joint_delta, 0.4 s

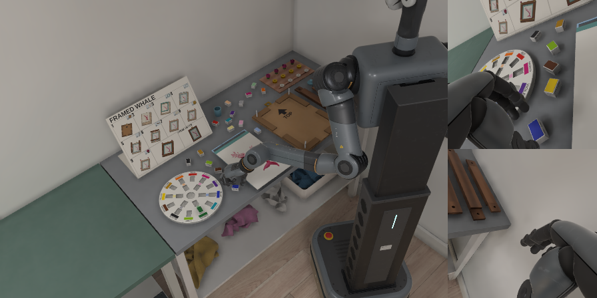R joints -43 21 -41 135 -42 -67 63, 291 -172 940, 1 1 -100, 92 -39 1, 96, tips 17 -13 122, 29 106 123, 6 107 125, -18 107 121. L joints -44 -7 34 113 3 -45 32, 108 570 850, 0 -1 -100, -33 -94 1, 41, tips 17 -18 123, 26 -76 125, 6 -75 125, -13 -40 67. Torso joints 810. Base. Camera -1047 619 2252, 69 -1 -72, -12 -99 -10

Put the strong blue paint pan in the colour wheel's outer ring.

R500500500500500500500500t500500500m500500500r500500500 L497531467449473538556497t500497500i500503500m500503500r500500500 B500500500
